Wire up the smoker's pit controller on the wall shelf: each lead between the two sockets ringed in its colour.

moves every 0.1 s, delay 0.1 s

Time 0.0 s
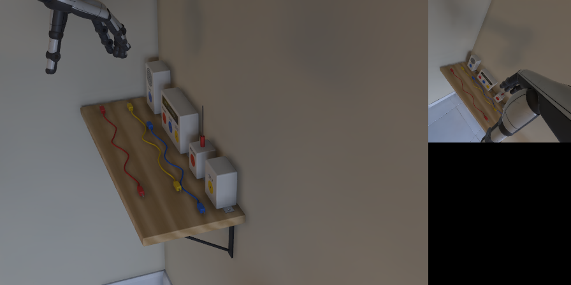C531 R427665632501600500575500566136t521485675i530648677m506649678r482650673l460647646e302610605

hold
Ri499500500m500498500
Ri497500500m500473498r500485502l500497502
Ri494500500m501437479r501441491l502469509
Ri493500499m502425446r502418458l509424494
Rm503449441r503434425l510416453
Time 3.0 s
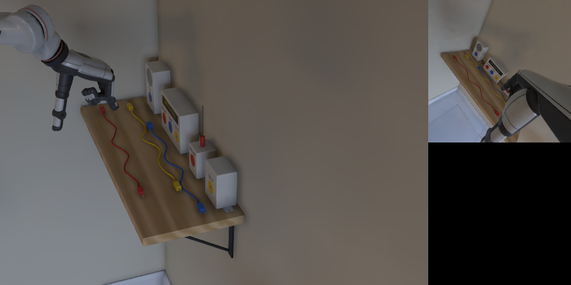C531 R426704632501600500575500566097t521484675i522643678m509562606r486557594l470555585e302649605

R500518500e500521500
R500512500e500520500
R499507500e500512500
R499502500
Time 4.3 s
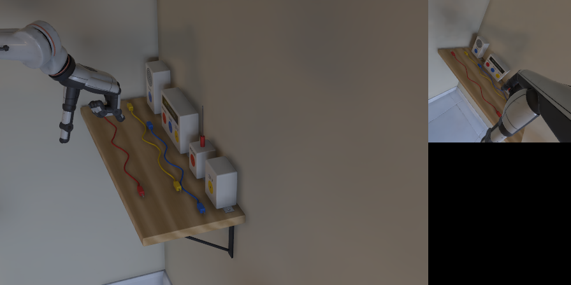C531 R434711635501600500575499566097t521484675i522643678m509562606r486557594l470555585e313657609

B538487500
B525492500
B511496500
hold
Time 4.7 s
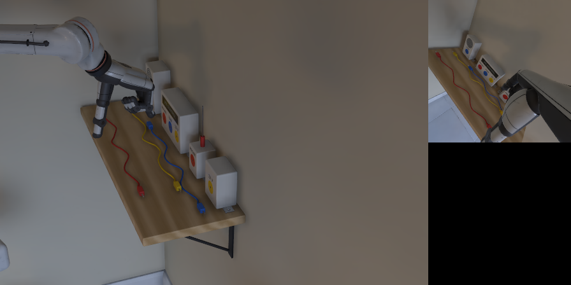C531 R450711641500600500575500566097t521484675i522643678m509562606r486557594l470555585e325657614

hold
hold
hold
hold
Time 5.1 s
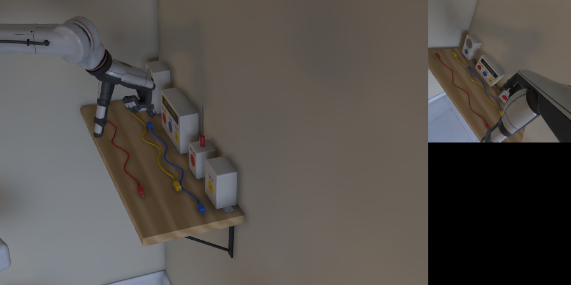C531 R449711640501600500575500566097t521484675i522643678m509562606r486557594l470555585e324657614

hold
R501501500500502500500t500503501i500499500
R502504500501506501500t500509501i500493500
R504507500502510501500t500511501i500492499
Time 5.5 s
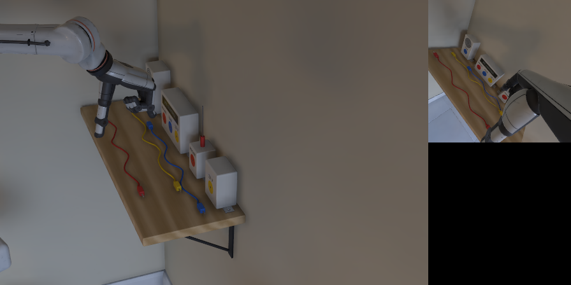C531 R449712641500600501578500563090t522489676i522639679m509562606r486557594l470555585e324657614

R505509500503514501500t500512500i500492499
R506511500503516501500t500512500i500491500
R506512499503517501500t500512500i500488500
R506512499503517500500t500512500i500489500
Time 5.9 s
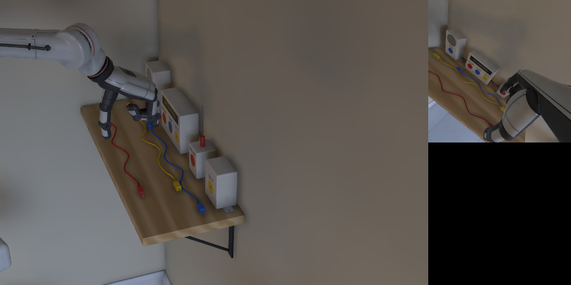C531 R452717641498600506591500542067t522505677i522625678m509562606r486557594l470555585e323657613

R506512500503517500500t500512500i500489500
R506512501503517500500t500511500i500488493
R507512500503518500500t500509497i500488488
R507512500503518499500t500509491i502489480
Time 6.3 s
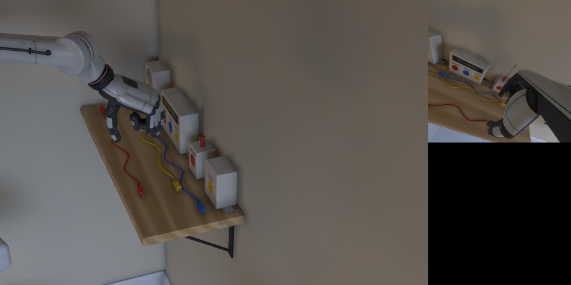C531 R455722641499599512599499517044t522520676i522607671m509562606r486557594l470555585e322657613

R507512500503518499500t501510483i502490486
R506512500503517499500t500506488i501490493
R506512500503517499500t500503491i501490499
R505513500503517499500t501507493i501489499
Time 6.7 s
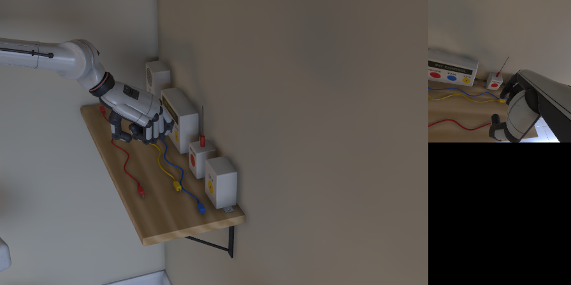C531 R458728642503598517599499490027t522530660i524594657m509561606r486557594l470555585e322657612

R506512500503518499500t502511495i502487500
R506512501503518499500t502510497i501493500
R507512501503518498500t501507499i501495500
R506513500503517498500t500508500i500497500
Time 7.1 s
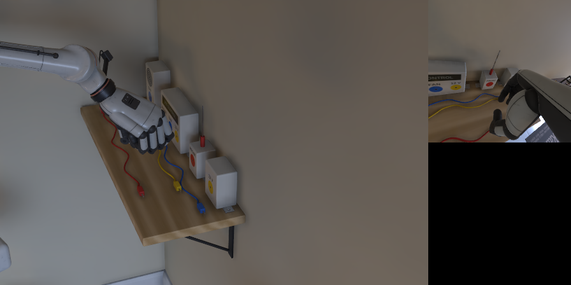C531 R462733642510597521593498463009t524542655i526583657m509561606r486557594l470555585e324657612

R506513500503517498500t500509500
R506512501502517497500t500510500
R506512501502518497500t501503498i501493497m500500498r500500498l500500499
R506512501502518498500t500499500i500499499m500501500r500500499l501500500
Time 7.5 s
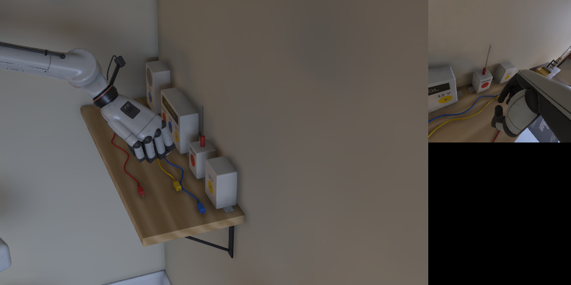C531 R465739643519596521580497440000t525552654i526580657m509561605r486557594l470555584e328656613

R506512501502517498500t500499500i500499500
R506513501502517497500t501509497i501493497m500500498r500500498l500501498
R506512501502518496500t500502500i500501500m500500501r500500501l500500501
R506511501502517496500t499500501r500500501l500500501
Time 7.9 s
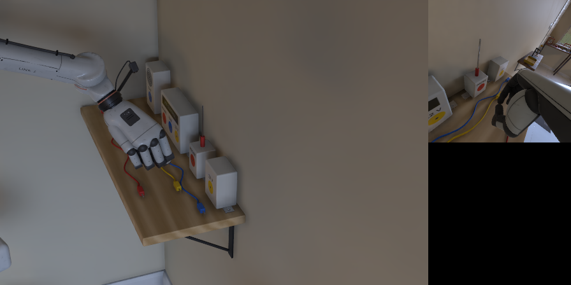C531 R468744643529594518560497420000t525555653i527576655m509561604r486557593l470556583e336657616

R506510501501514497500t499498502
R504508500501511498500
R502505500501506499500
R500501500500503500500
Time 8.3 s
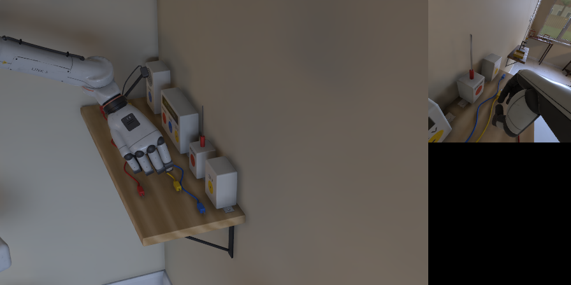C531 R471748643535593515546497411000t524553655i526580656m509562606r486557594l470555585e341657619

hold
hold
R500500499
hold
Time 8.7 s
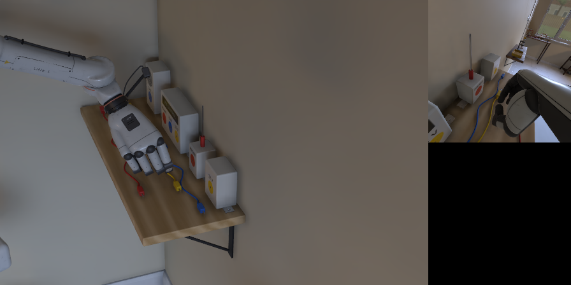C531 R471748643535593514545497411000t524553655i526580656m509562606r486557594l470555585e342657619

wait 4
R499499500
hold
R499499499
hold
hold
R503502503500501500500
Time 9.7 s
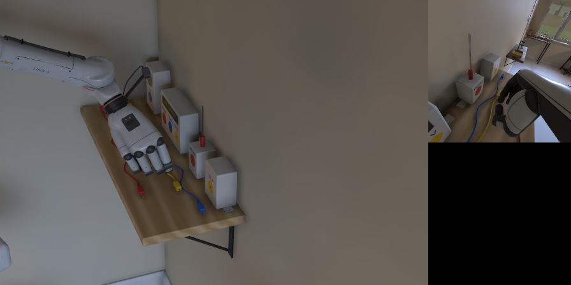C531 R471748643535593514546497411000t524553655i526580656m509562606r486557594l470555585e342657619

R508504507500502500500
R512507511500502500500
R513509512501503500500
R509511509
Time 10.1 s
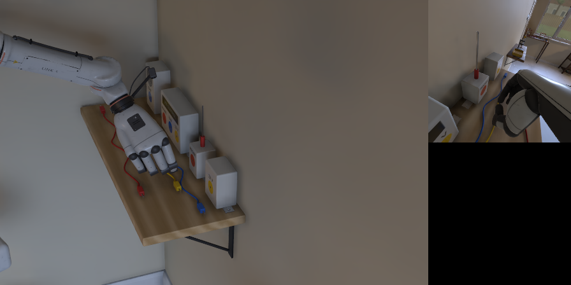C531 R475751647535593513542497409000t524553655i526580656m509562606r486557594l470555585e348659623

R504510504
R501509500500500499500
R499509499
R499507499
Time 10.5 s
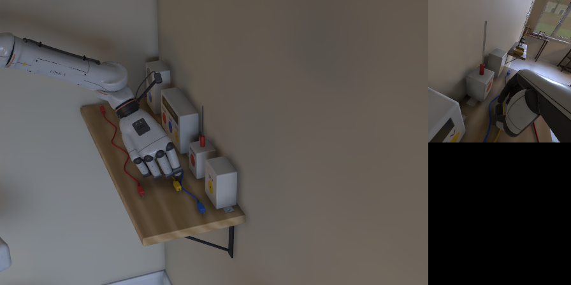C531 R476756648535593513542497409000t524553655i526580656m509562606r486557594l470555585e351659624

R499504500
R499504499
hold
hold
Rt499499502
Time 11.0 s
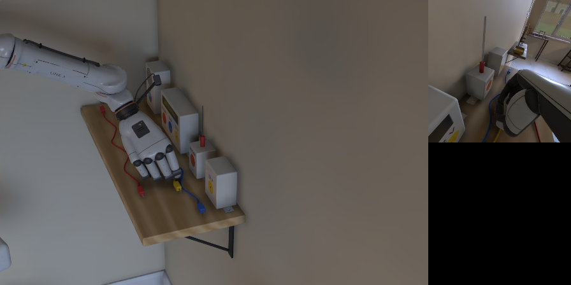C531 R476756649535592514542497409000t525554654i526580656m509562606r486557594l470555585e351659624

R498503498
R496503497500499500500t499498502
R492502495499497500500
R487501492499496500500t497498502
R485501491500496500500
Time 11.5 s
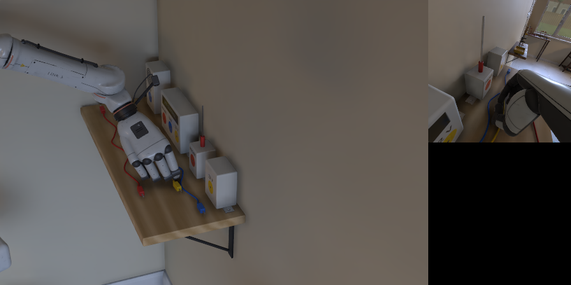C531 R474756647535593514544497410000t526554654i526580656m509562606r486557594l470555585e348658622

R485501492500496501500t496498501
R488501494500497501500
R492500496500498500500t497498501
R496496498
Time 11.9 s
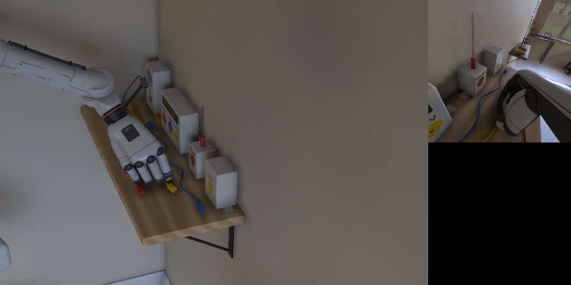C531 R469756644534593517549498413000t524553655i526580656m509562606r486557594l470555585e342657619

R499490499
R500487499t501500500
R500488500
R500492500t502501499
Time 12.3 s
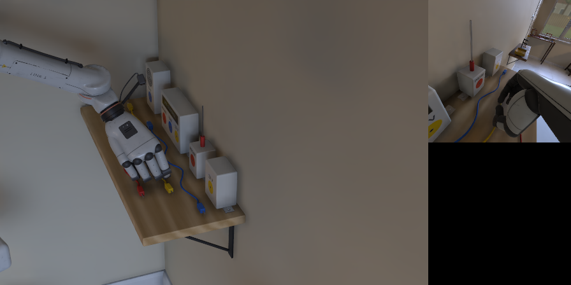C531 R469752644534593516549497413000t523552656i526580656m509562606r486557594l470555585e340657618

Rt501501499
hold
hold
R499499499500502500500t500494500i499506500
R498498499500506500500t500489500i498511500
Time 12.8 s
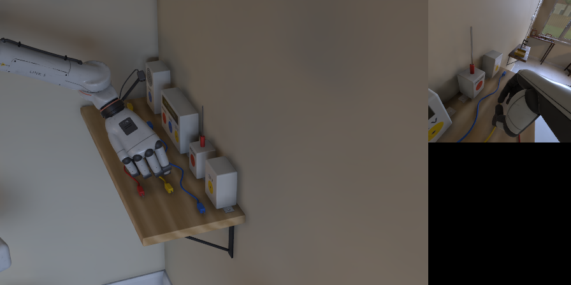C531 R469751644534593516549497413000t524553655i526580656m509562606r486557594l470555585e340657618

R497497498500510500500
R497497498500514500500
R496498497499516500500
R496497498499518500500
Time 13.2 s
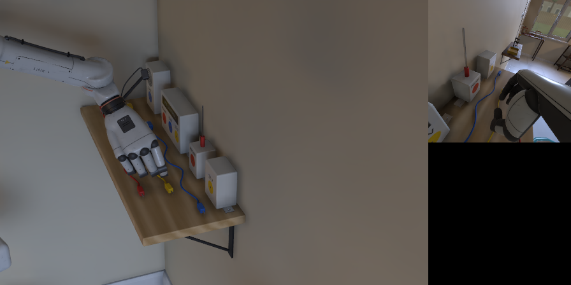C531 R468749643537592510533497406013t524542655i525591656m509562606r486557594l470555585e344658621

R496497498500518500500
R497498497500518500500
R497497497500517501500
R496497497500518501500
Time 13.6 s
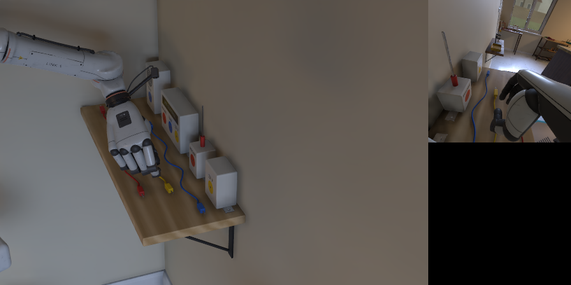C531 R466749641538592501510497401013t524542655i525591656m509562606r486557594l470555585e349659624

R496497497500518500500
R497498497500517500500
R497497497500518500500
R497497497499518500500
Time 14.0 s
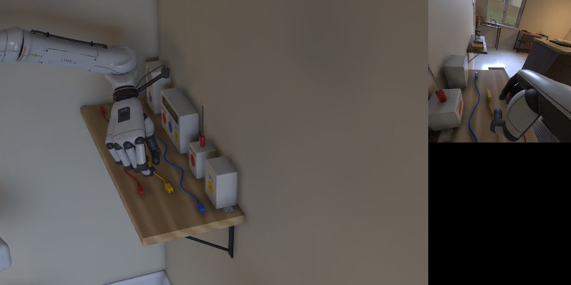C531 R464747640537593490479498402013t524542655i525591656m509562606r486557594l470555585e359662630

R497497497499516501500
R497498497500515501500
R498499498500511500500
R499499498500506500500
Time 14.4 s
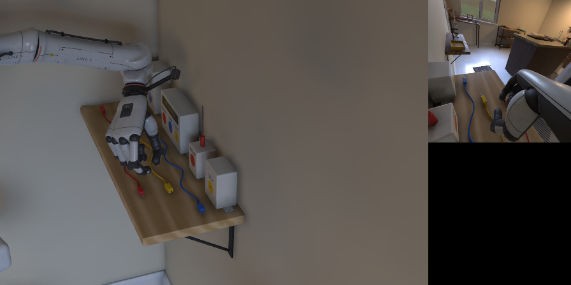C531 R463746638533593481457497410013t524542655i525591656m509562606r486557594l470555585e366666633

hold
hold
hold
hold
hold
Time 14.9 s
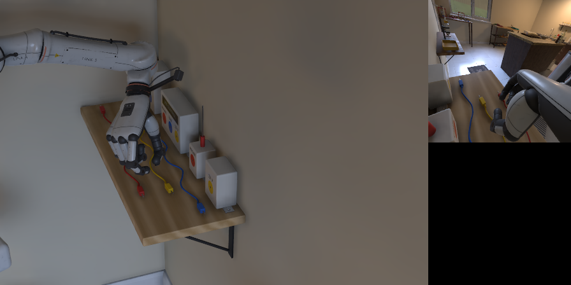C531 R463746638532593480454497411013t524542655i525591656m509562606r486557594l470555585e366666633

R502501497500501499500
R506503494499503498500
R512506490498504497500
R517508488498505497500
R518509487498505496500
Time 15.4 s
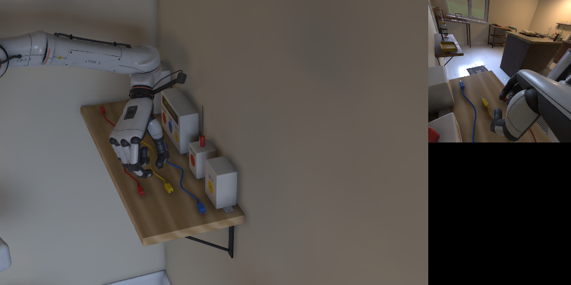C531 R467748635534591477450497414013t524542655i525591656m509562606r486557594l470555585e371669634

R516510488498504496500
R510509492498503497500
R506509495
R502509498
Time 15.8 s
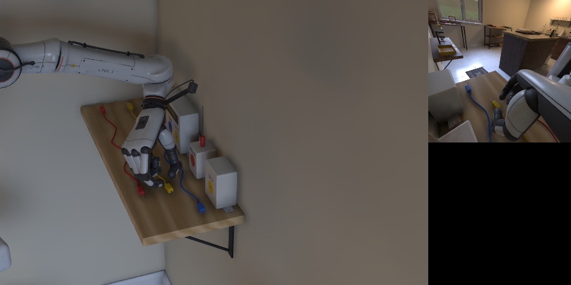C531 R474753631536589472444497417013t524542655i525591656m509562606r486557594l470555585e376672635

R499509499
R499506500
R499503500
hold
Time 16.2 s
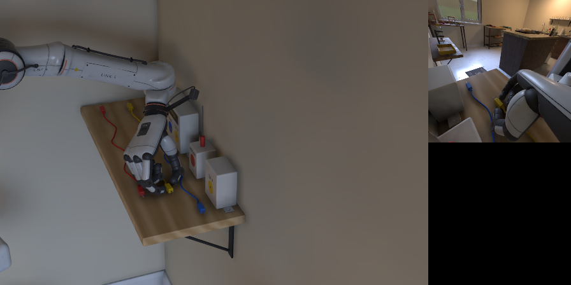C531 R474756630537589472444497417013t525542654i525591656m509562606r486557594l470555585e377672636

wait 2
Rt499507501i500495501
R499500499i500495500
Ri501495500
Ri501494500
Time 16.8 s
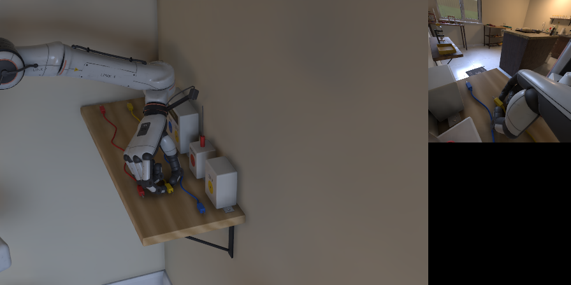C531 R474756631537589473444497417005t525548655i525587657m509562606r486557594l470555585e377672636

hold
Rt500497499i500499499
Rt500500499i500498498m500500498r500500498l500500499
Rt500504498i501496497m500499495r500500496l501500496
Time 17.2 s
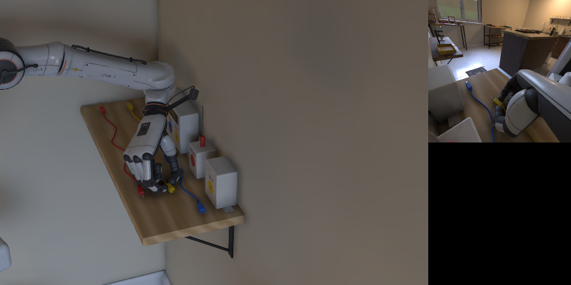C531 R474756630536589473444497417004t525548654i526584657m509562606r486557594l470555585e377672636

Rt500506498i501494497r500500496l501501496
Rm500500495r500500496l501501496
Ri500496499m500500495r500500496l501501496
Rt500502500i500498500m500500496r500500496
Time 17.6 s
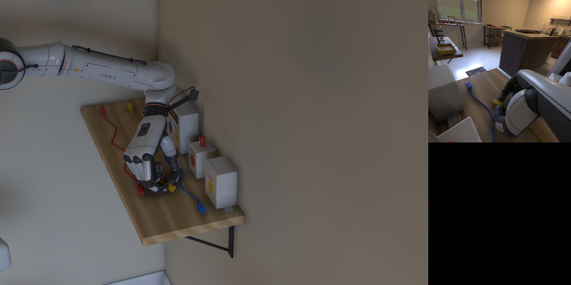C531 R474756630536589472444497417000t525550653i526581655m509561599r486557589l470556580e377672636

Rt500501500i500499500m500500496r500501496l500501497
Rm500501496r499501496l500501497
Rt500502500i500497499r499501497l500501498
Rm500501498r499502498
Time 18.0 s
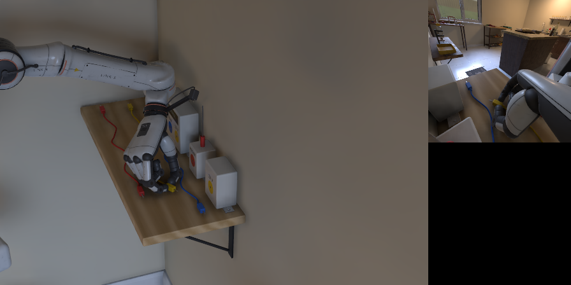C531 R474756630536589472444497417000t525550653i526582656m509562593r486558583l470558575e377672636

hold
hold
R499496499t500503499r500501500
R498493499t501506498i501494497r500501499
R499486496m500501498r500501498l500501499
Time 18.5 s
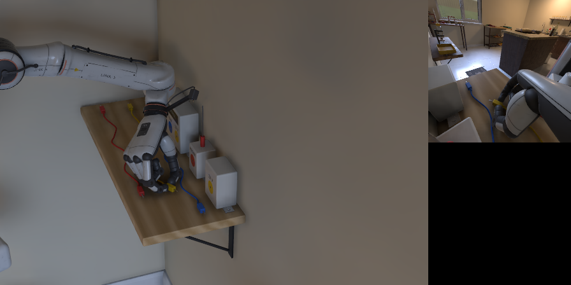C531 R474755630536589472444497417000t525550654i526581656m509563592r486559582l469558575e376672635

R500480493500498500500t501506498i501493497r500501498l500501498
R504477488500494500500t501506498m500501498r500501498
R508478484500491500500
R508486485500487500500
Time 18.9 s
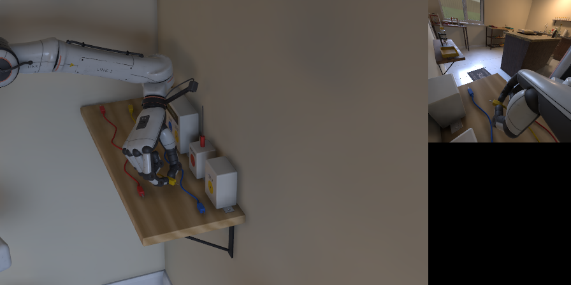C531 R476747627538589475450497414000t525551654i526580656m509564590r486560580l469559573e372669632

R506493487500483500500m500500499l500500499
R504497490500482499500t501508497i501492497
R504498491500482499500t502510496i502491496
R504499491500482500500t502512495i502489494r499501499
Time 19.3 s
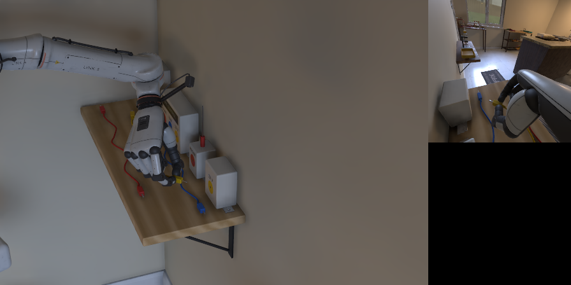C531 R479744622543589485473497404000t525551654i526580656m509564589r486561580l468559572e363663627

R504499490500481500500t502513494i502488493
R504499490500481499500t502514493i502487492
R504499491500481499500t502515493i503486492
R504500491500481500500
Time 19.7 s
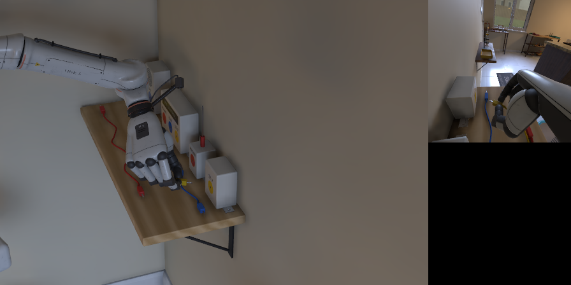C531 R482744619545589498501497400000t525551654i526580656m509564589r485561579l468559572e354660621

R504500490500481500500
R506502488500482500500
R508504487501483499500
R511505489501486499500
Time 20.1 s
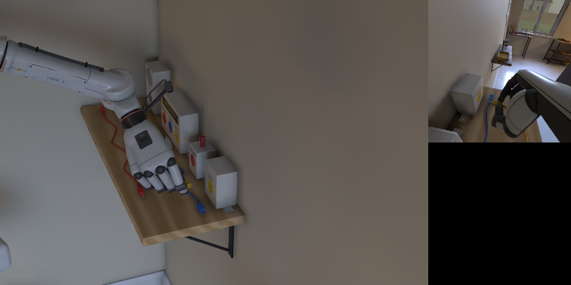C531 R485745615544589510529497404000t525551654i526580656m509564589r485561579l468559572e348658617

R511505492500491499500
R509504496
R506502499500499500500
Rt503513494i502487493
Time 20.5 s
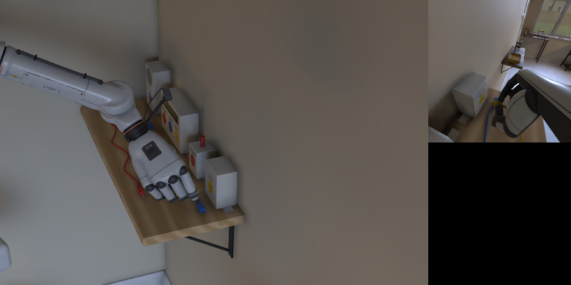C531 R489747612543589515540497408000t525551654i526580656m509564589r485561579l468559572e349658616

Rt502509497i501492496
R499500501500500499500t502506498i501494497
hold
hold
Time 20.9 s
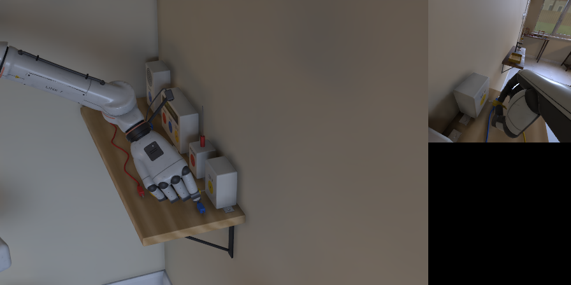C531 R490747612543589516540497408000t525551654i526580656m509564589r485561579l468559572e350658616

hold
R502499502
R504499504
R504500504
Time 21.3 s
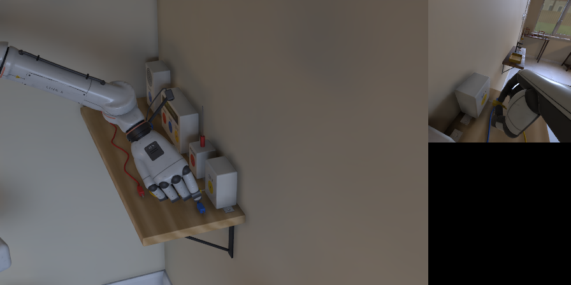C531 R491747613543589516540497408000t525551654i526580656m509564589r485561579l468559572e350659617

R504499502
R504499501
R504499501
R503499502
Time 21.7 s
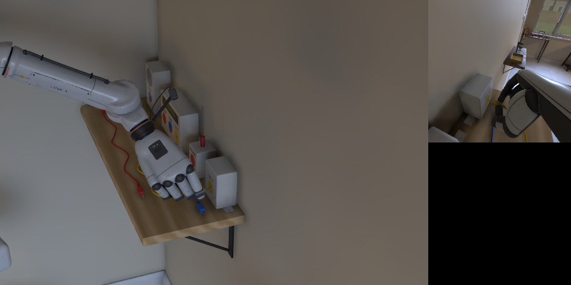C531 R493748614543589516540497408000t525551654i526580656m509564589r485561579l468559572e352659617

R503499502
R503499501
R504499501t502508496i501493496
Rt503510496i501491496
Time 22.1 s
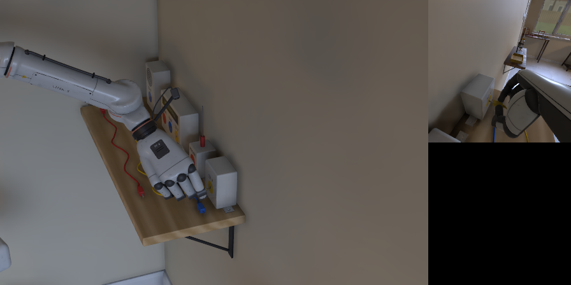C531 R494747615543589516540497408000t525551654i526580656m509564589r485561579l468559572e353659617

Rt503511495i502490495
R500500501t502510496i502491496
Rt502511496i502490495
Rt502513494i502487493
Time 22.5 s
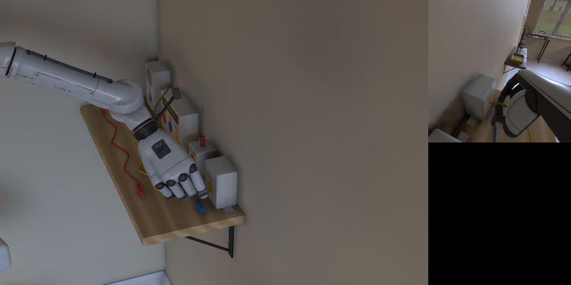C531 R495747615543589516540497408000t526552654i526580656m509564589r485561579l468559572e354659617

R498499499t502515493i502486492
R495499498
R492500498t502513494i502487493
R492499498t502509496i502492496
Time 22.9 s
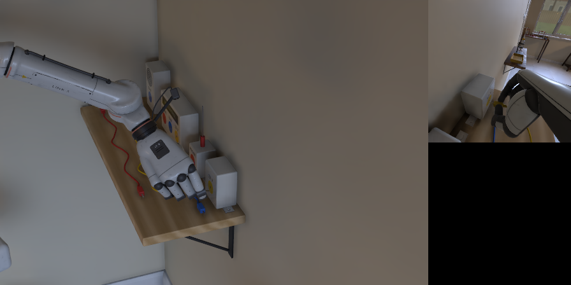C531 R493748615543589516540497408000t526552654i526580656m509564589r485561579l468559572e352659617

R495499498t501506498i501494498
Ri501494497
hold
hold
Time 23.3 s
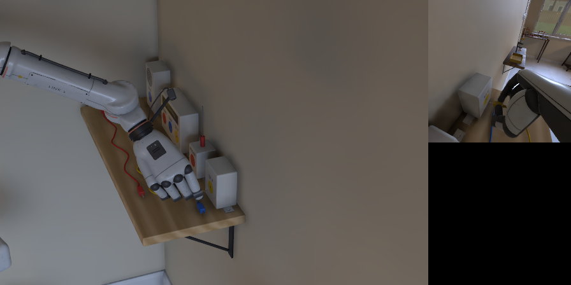C531 R492748614543589516540497408000t526551654i526580656m509564589r485561579l468559572e351659617

hold
R502498499
R505497499
R505498500
R503499501
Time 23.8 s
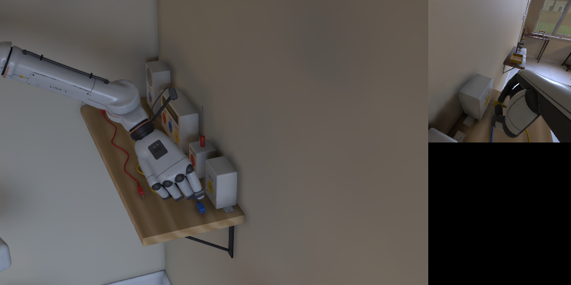C531 R493747614543589516540497408000t526551654i526580656m509564589r485561579l468559572e353659617

R502499501
R503499501
R503499501
R502499501t501507497i501493497
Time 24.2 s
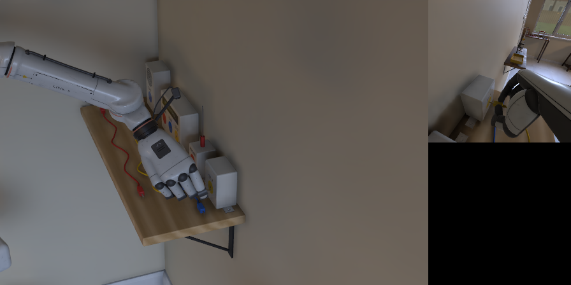C531 R495747614543589516540497408000t526551654i526580656m509564589r485561579l468559572e353659617

Rt501509496i501492496
Rt501507497i501493497
Rt502509496i502492496
Rt502510496i502490495
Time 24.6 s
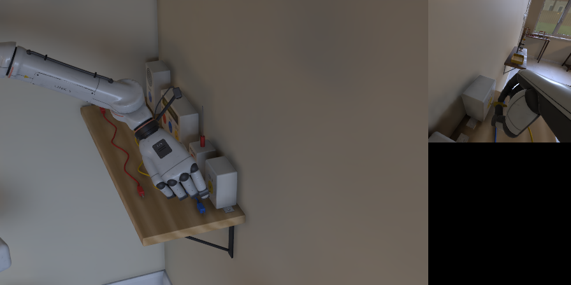C531 R495747614543589516540497408000t525551654i526580656m509564589r485561579l468559572e354660617

Rt502513494i502488493
R498500500t502514493i502486492
R495500498t502515493
R492499497t502513494i503487493
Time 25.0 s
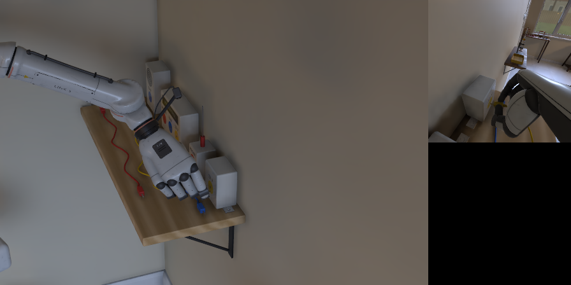C531 R495747614543589516540497408000t526552654i526580656m509564589r485561579l468559572e353659617

R492499497t501509496i501491496
R495499499t501506497i501494497
hold
hold
